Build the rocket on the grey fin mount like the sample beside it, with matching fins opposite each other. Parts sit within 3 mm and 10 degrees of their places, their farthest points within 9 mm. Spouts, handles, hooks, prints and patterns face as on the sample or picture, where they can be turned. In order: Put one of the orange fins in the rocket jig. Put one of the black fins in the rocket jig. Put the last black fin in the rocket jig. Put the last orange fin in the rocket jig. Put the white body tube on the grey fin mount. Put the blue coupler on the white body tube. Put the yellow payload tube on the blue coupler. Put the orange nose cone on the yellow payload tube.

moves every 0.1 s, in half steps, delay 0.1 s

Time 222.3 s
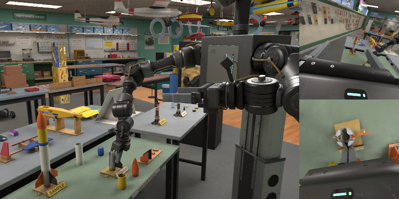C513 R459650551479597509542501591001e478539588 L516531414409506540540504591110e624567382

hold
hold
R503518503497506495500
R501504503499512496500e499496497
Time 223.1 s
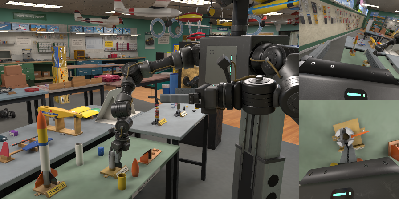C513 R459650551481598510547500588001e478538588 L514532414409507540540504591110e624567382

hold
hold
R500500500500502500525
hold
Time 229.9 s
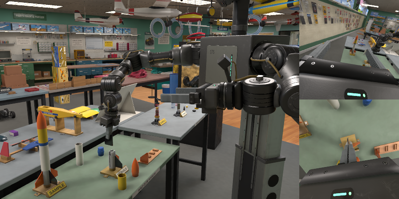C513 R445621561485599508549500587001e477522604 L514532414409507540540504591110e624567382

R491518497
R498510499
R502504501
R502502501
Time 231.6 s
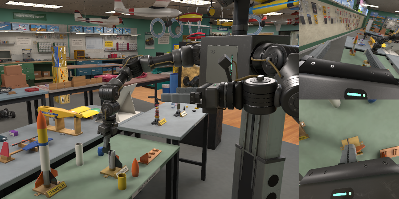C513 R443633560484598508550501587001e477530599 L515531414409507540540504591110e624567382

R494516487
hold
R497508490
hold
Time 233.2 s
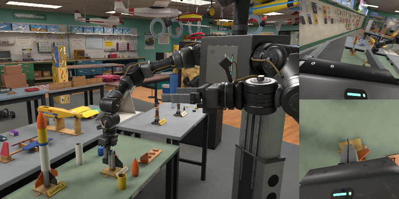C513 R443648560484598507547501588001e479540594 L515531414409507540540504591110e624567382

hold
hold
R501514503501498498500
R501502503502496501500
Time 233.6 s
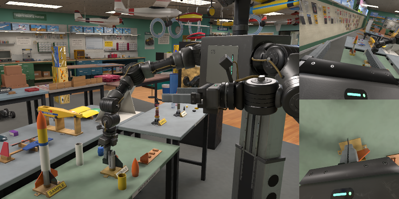C513 R443648560484599507547501588001e479540594 L515532414409507540540504591110e624567382

R502500501
hold
hold
R501500503500500500525
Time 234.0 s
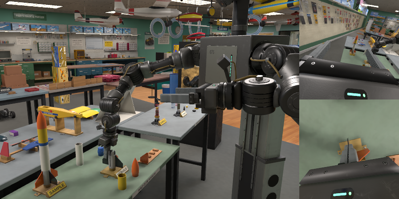C513 R443648560484598508546500589001e479539594 L514532414409507540540504591110e624567382

hold
hold
hold
hold
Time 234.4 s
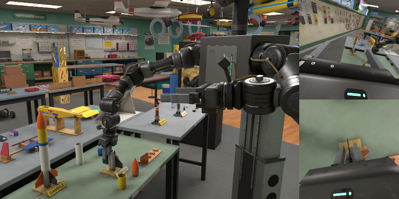C513 R443648560484598508546501589026e479539595 L514532414409507540540504591110e624567382

hold
R500482500
R500460500
R504436501
R513424504
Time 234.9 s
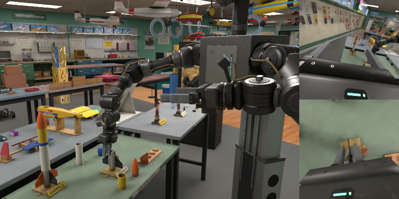C513 R443642560484598508546501589026e478537596 L514532414409507540540504591110e624567382

R543438517
R576464530e508468558
R593488538501502498500e514486560
R595502538e517502554
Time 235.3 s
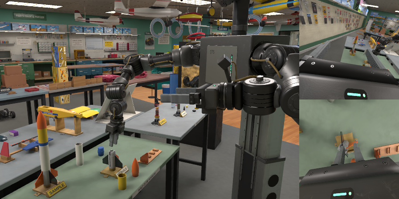C513 R455631565484598508546501589026e479528606 L514532414409507540540504591110e624567382

R597510539e519510549
R597512539e519512542
R595512538
R593514536
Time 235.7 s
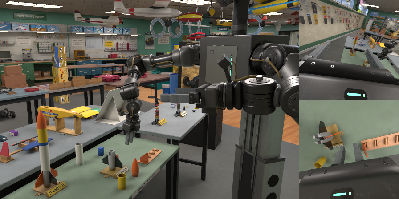C513 R475633573484598508547500588026e482529617 L514532414409507540540504591110e624567382

R584518533
R571524528501502498500
R547528518
R523528508
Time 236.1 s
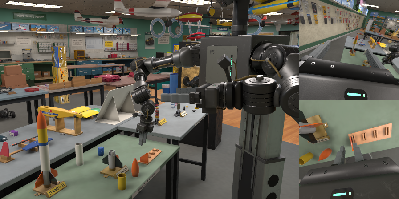C513 R492637580485598508547500588026e487534624 L514532414409507540540504591110e624567382

R507522504
R502512501
R500506500
R500502500
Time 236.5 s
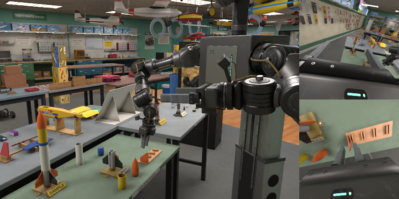C513 R493641580485599508548500588026e488538624 L514532414409507540540504591110e624567382

hold
hold
R499518497
R497536495e500518487
R497546495
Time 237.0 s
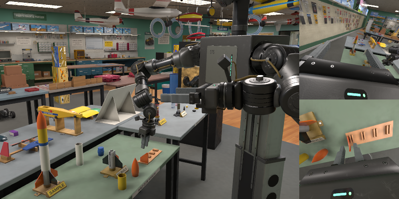C513 R493642580485599508547500588026e488539624 L514532414409507540540504591110e624567382

R497548497
R500544500
R500534500
R500518500
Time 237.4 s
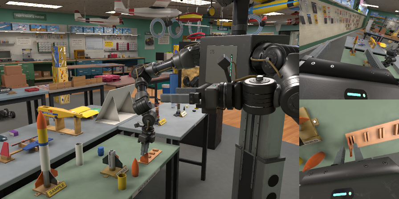C513 R493652579485599509547499588026e489545622 L514532414409507540540504591110e624567382

R500506500
hold
R500500500499500502474
hold
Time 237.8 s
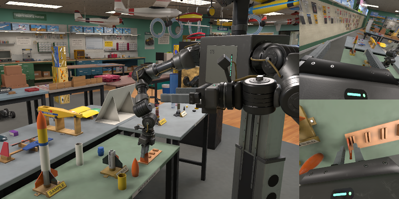C513 R493655579485599508547500588026e490546621 L514532414409507540540504591110e624567382

R500500500500500500500
hold
hold
hold
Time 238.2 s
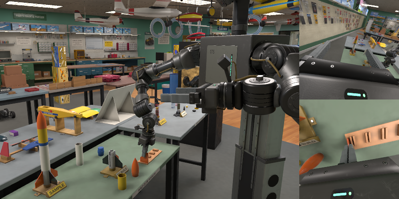C513 R493655579485598508547500588001e490546621 L514532414409507540540504591110e624567382

hold
hold
R500480500
R500456500
R496432499500496500500
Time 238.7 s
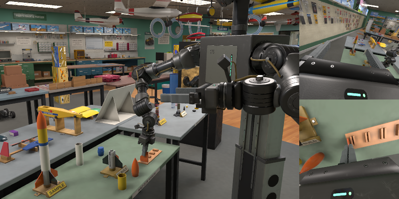C513 R493652579484598508547500588001e490545622 L514532414409507540540504591110e624567382

R489420494500490500500e484446505
R478424484500480500500e480444497
R469438479501468498500
R464456475503464499500
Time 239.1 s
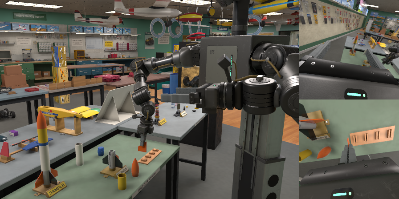C513 R490636577483598506537501593001e487535623 L514532414409507540540504591110e624567382

R462468475500464500500
R460474474500462500500
R462478475500462500500
R465480473500464500500
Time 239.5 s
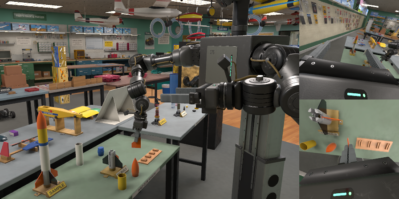C513 R481629571483599502510500600001e485529622 L514532414409507540540504591110e624567382

R463482473499464502500
R463482473499462502500
R464482475500464500500
R462482475500464500500e492480487
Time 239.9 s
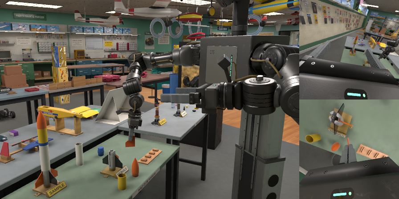C513 R474625566482598497482500598001e484525621 L514532414409507540540504591110e624567382

R463484473500462500500e491480489
R463486473500462500500e492484487
R463486473500464500500
R462486475500464500500
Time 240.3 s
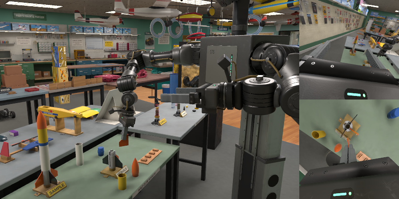C513 R465622560484598492456500590001e482522618 L514532414409507540540504591110e624567382

R462486475499462502500
R464488475499462502500
R465490473500464500500
R463494473500464500500
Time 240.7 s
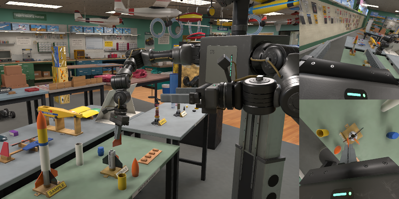C513 R458619554487598488433500574001e480519614 L514532414409507540540504591110e624567382

R461500472500464500500
R462506475500464500500
R467514478500468500500
R478522484500478500500
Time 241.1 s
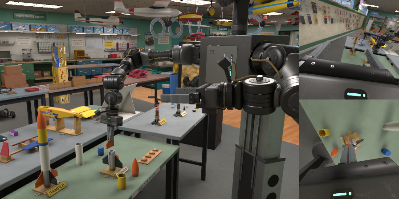C513 R449620549491598485416500554001e478519607 L514532414409507540540504591110e624567382

R489526490499488502500
R496520499
R500512500
hold
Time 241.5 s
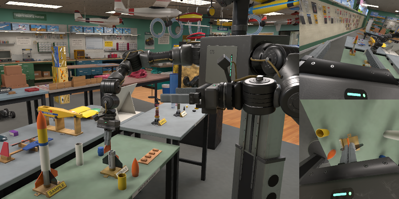C513 R447624547491598484412500547001e477522603 L514532414409507540540504591110e624567382

R500502500
hold
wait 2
R501512503501500498500
R502524501
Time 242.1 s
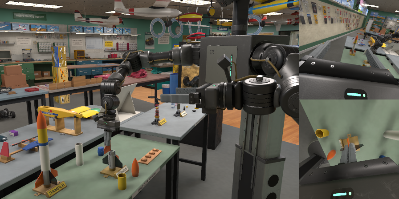C513 R447625547491598484412499547001e477522603 L514532414409507540540504591110e624567382

R502530501
R502528501
R500522500
R500518500
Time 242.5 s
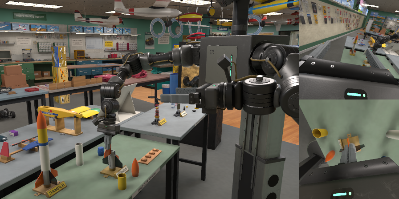C513 R447630547492599485412500547001e477526601 L514532414409507540540504591110e624567382

R499518502
R498526506
R493528508
R488528511
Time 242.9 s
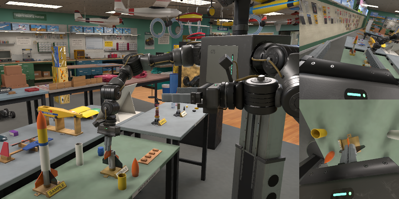C513 R447632547492598485412500547001e477527601 L515531414409507540540504591110e624567382

hold
hold
R493518508
hold
